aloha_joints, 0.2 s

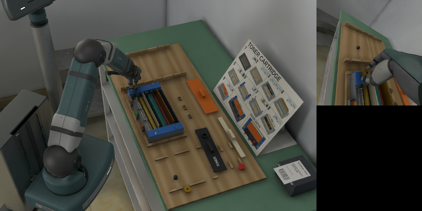R joints -94 42 98 2 0, -1 621 83, 0 0 -100, -7 100 0, 11, tips 15 28 125, 16 64 126, 6 45 69. Torso joints 674. Base. Camera 675 -641 1386, -29 65 -71, 92 40 0
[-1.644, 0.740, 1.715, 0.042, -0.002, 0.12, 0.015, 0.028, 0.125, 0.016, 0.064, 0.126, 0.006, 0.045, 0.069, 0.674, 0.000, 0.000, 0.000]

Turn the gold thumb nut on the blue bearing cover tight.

[-1.644, 0.740, 1.715, 0.044, -0.002, 0.19, 0.014, 0.023, 0.125, 0.015, 0.069, 0.126, 0.006, 0.045, 0.068, 0.674, 0.000, 0.000, 0.000]
